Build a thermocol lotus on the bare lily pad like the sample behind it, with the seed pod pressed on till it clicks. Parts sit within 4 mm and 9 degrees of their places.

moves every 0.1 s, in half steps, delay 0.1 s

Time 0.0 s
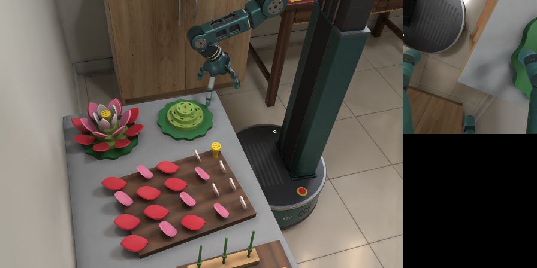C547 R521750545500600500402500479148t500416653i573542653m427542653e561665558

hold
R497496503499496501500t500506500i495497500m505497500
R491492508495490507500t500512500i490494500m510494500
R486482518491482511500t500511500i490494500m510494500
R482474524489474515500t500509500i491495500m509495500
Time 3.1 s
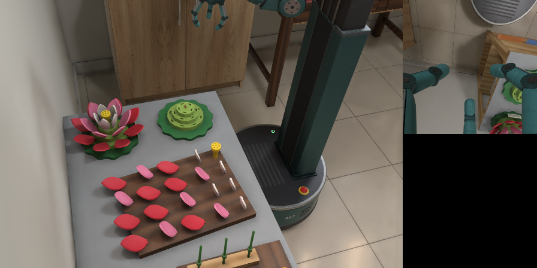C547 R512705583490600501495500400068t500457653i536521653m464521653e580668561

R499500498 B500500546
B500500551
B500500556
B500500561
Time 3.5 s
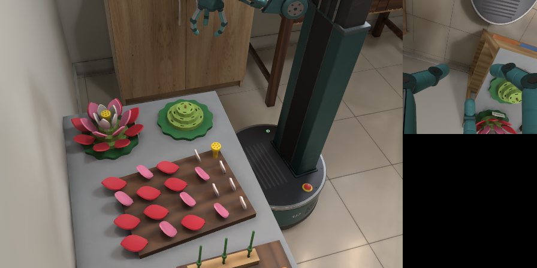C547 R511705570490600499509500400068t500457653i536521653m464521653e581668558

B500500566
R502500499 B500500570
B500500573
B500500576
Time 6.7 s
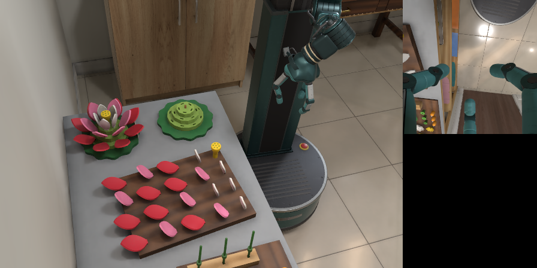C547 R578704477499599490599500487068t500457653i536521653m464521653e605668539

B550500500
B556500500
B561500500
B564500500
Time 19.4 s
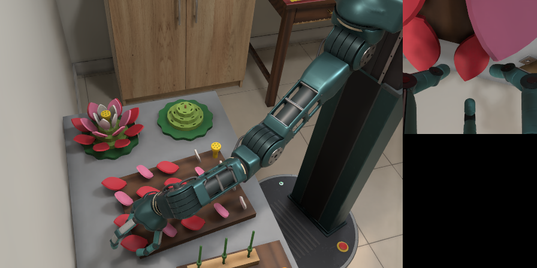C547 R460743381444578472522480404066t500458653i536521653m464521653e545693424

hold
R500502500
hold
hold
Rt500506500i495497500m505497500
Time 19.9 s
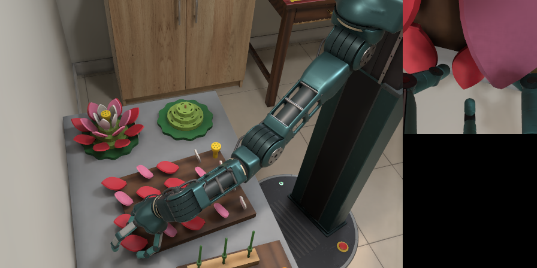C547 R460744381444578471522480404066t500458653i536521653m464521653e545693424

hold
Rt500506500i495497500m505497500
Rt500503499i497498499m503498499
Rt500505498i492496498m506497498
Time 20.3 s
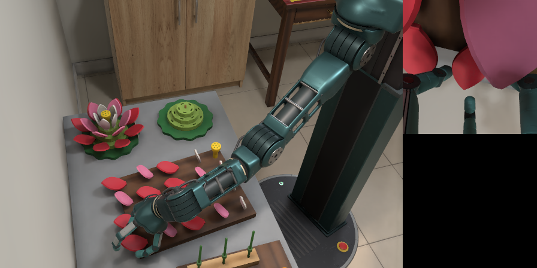C547 R460744381444578472522480404056t500463653i533519653m470518653e545693424

Rt500505498
R502498499t500507499i491495498m506497499
R503496501t500506499
R503490501
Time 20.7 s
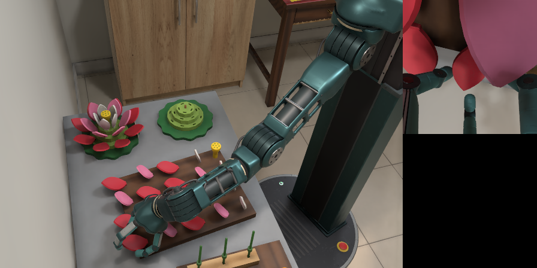C547 R460744381444578471522480404049t500465652i531518652m476514651e546693424

R503482501i493496498
R501474502t500504499i495497498m498501500
R500468500t500503499i497498499m497502501
R500460506t500502500i498499500m496502501
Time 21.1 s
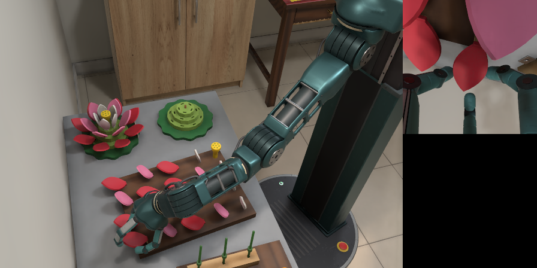C547 R460738381444578471522480404049t500465652i530517652m475514651e546694424

R500454519500502500500t500501500i499499500m497502501
R503456545500506500500
R505458575500510500500m498501500
R505466598500514500500
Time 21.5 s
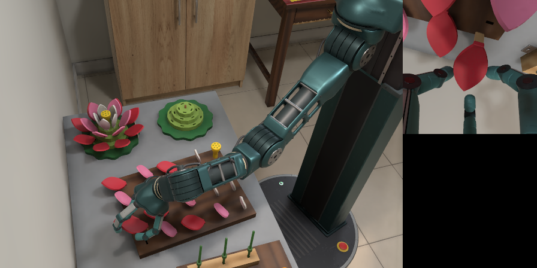C547 R461729391443578474518480404052t500465653i530518653m472516652e546699429

R506474612500514500500i499499499m498501500
R508482618500514500500i498499499m499500500
R506488621501516502500t500502499i496498499m502499500
R506494621501516502500t500505499i494497499m505497499
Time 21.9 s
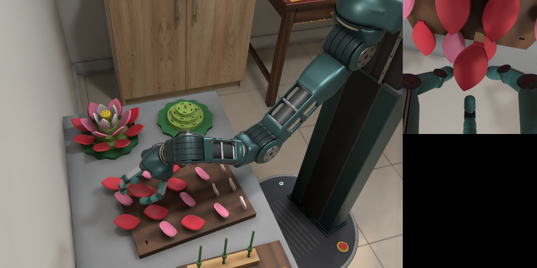C547 R463724416440577480507480402052t500465653i530518652m471517652e548708441

R506498621500516500500i493496498
R506500621500516500500t500506499m505497499
R506502621503516501500t500504499i495497499m501499500
R506504621503516501500t500503499i496498499m499501500
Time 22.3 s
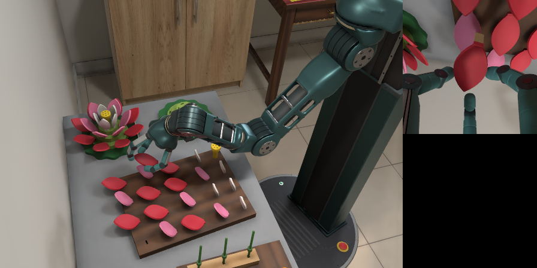C547 R464724443437577487496480402047t500466652i529517652m476514651e549715453

R508506620500516500500i497498500m497502501
R508508620500516500500t500502500i498499500
R506510621500514500500t500501500m498501501
R506512621501514502500m498501500
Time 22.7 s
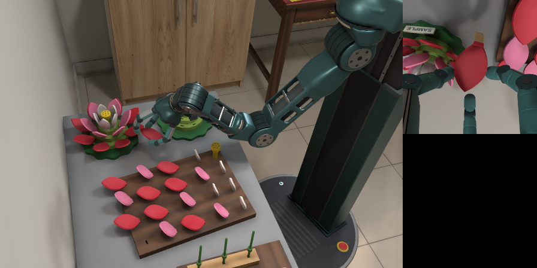C547 R466726470436577494485480403049t500466653i530517653m474515652e551718465

R508514618501516502500
R506514614501516502500
R506516606500514500500i498499499
R506518595502512499500t500501500
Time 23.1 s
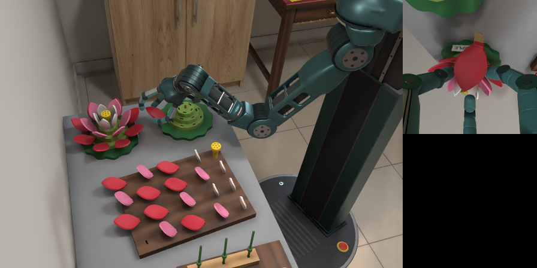C547 R467729496435576501474479406050t500466653i530517653m472516652e553720475

R506520583502512499500
R504520566501510502500
R503520550501506502500
R503520533500504500500
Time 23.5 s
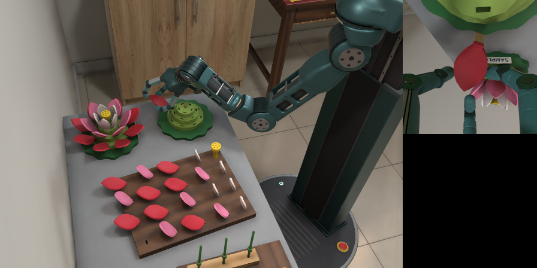C547 R468733511435576506468480407051t500466653i530517652m472516652e555721481

R502518516m499500501
R499512504
hold
R500500500
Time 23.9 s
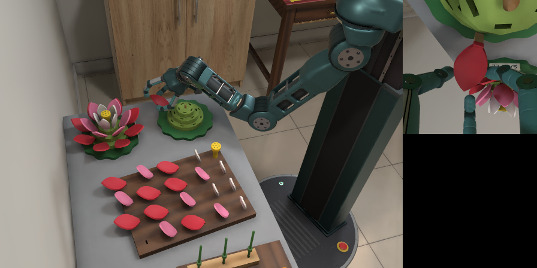C547 R468736513435576506467480408051t500465653i530517652m471517653e556721482

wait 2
R500506500502502499500
R500512500501502497500
R500512500
R500508500
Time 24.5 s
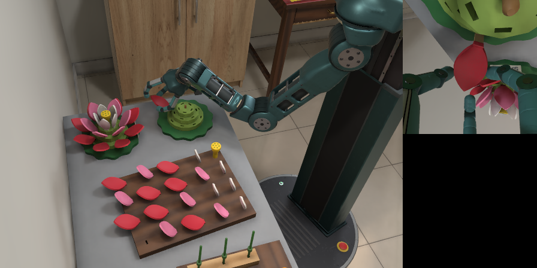C547 R468738514436577507466481408051t500465653i530517652m471517653e556721482

R499506498
R499504498
R500504500
hold
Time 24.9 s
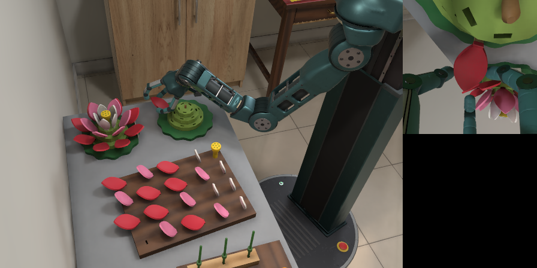C547 R468739513436577507466481408051t500465653i530517652m471517653e556722482

R501502502
R503502501
R503504501
R500504500
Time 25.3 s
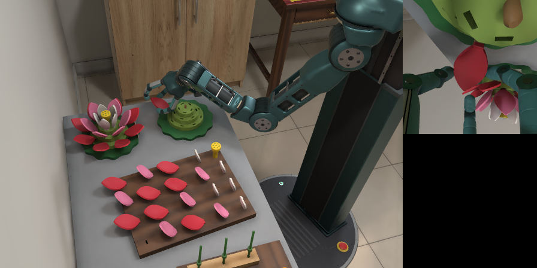C547 R468740514436577507466480408051t500465653i530517652m471517653e557722482

hold
R502502499
R502502499
hold
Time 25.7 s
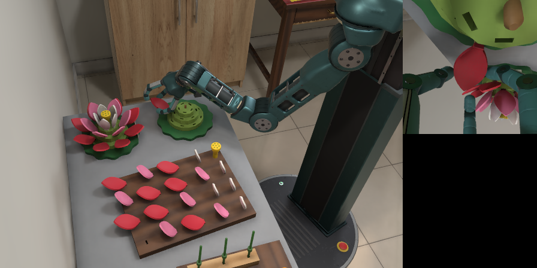C547 R468740514436577507466481408051t500465653i530517652m471517653e557722482

R500500500
R500506500
R502510499501498502500
R502510499
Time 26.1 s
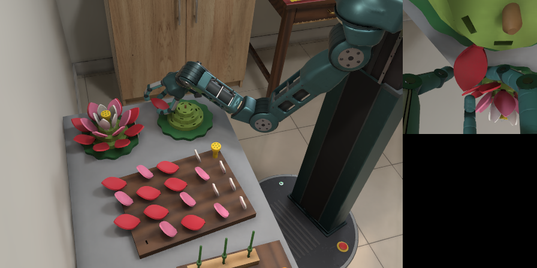C547 R468741514436577507466480408051t500465653i530517652m471517653e558723481

R500508500
hold
R500502500
hold
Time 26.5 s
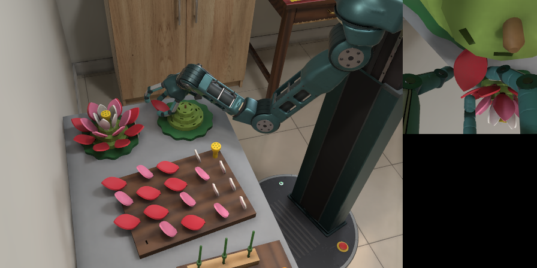C547 R468743513436576507467480408051t500465653i530517652m471517653e558723481

hold
hold
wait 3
R502498499
hold
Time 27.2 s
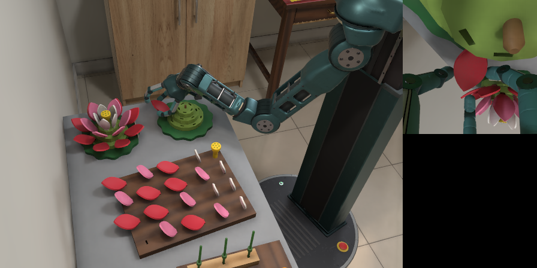C547 R468743513436576507467480408051t500465653i530517652m471517653e558723481

hold
hold
R500502500t500501500i499500500
Rt500499500
R500500500i501501500m499501500
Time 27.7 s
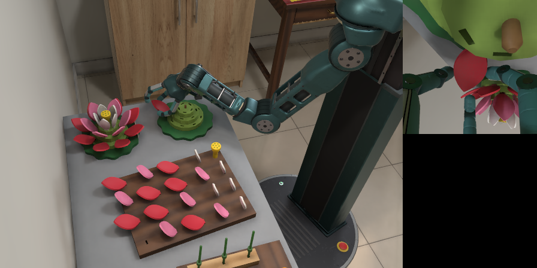C547 R468743513436576507467480408052t500465653i530517652m471517653e558723481

R500494500t500498500i502501500m498501500
R500482500t500498500i503502500m497502500
R500472500t500497500m497502500
R500468489500498500500t500496500i503502500m496503500
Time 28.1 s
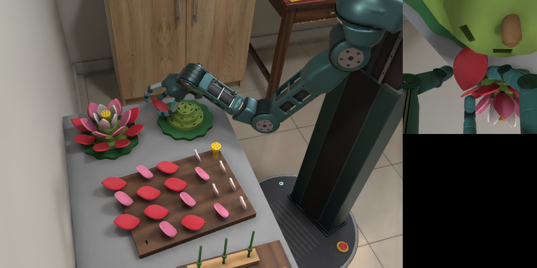C547 R468740513436576507467481408056t500463653i532519652m469518653e557722481

R500470475501496497500i502501500
R496472442504490492500t500499499
R493474409504486488500
R491478391504484486500
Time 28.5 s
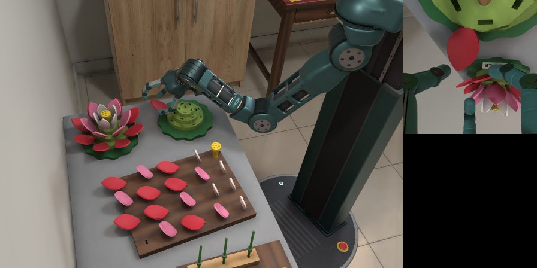C547 R468734504438579505471483406063t500460653i534520652m466520653e553720477

R492482382505482485500
R494484379505480485500
R492484382505480483500
R492486380505480483500
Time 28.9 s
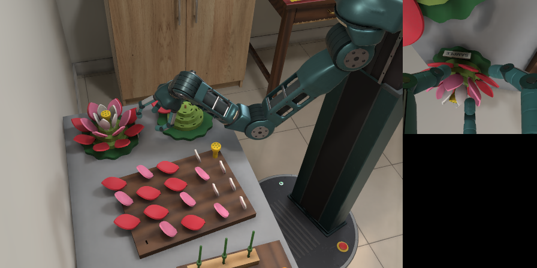C547 R467730478447585500483490402063t500460652i534520652m466520653e547716465

R493488377503480484500
R494490379503480484500
R492492382505480485500
R494496388504482486500
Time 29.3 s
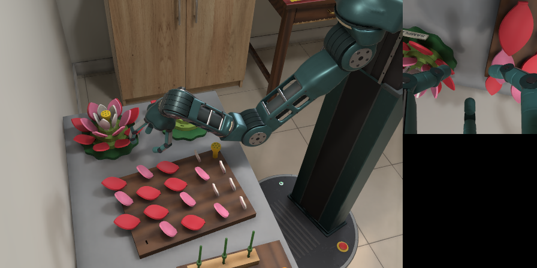C547 R465728451458591497497495400063t500460652i534520652m466520653e542708452

R494498394504484486500
R493500409502486489500
R494504424501488491500
R498510439502490493500
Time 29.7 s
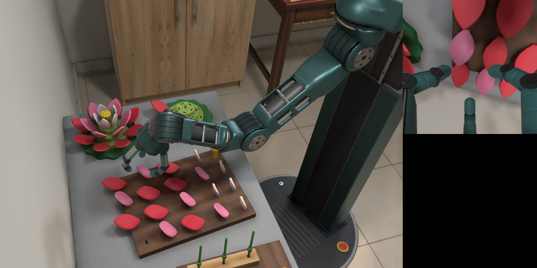C547 R464728429468595495508498400063t500460652i534520652m466520653e538698441

R499512454502492495500
R498514471501494496500
R499514485
hold
